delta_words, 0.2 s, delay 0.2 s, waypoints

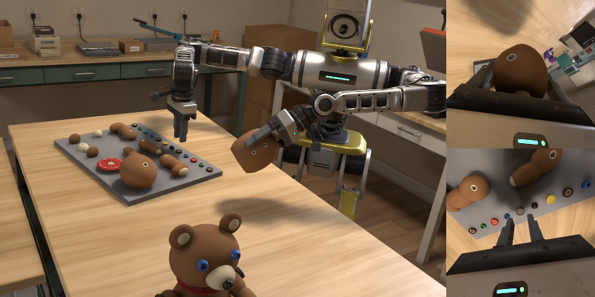R -91 552 1329, 0 100 0, -52 0 85, 29. L 122 473 1087, -78 61 -15, -37 -64 -68, 98. Base. Camera 625, 3 40 92, 100 -8 0

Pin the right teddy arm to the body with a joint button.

R down 7 tipaway 0 L up 1 away 1 tipaway 0 close 10 B500500500
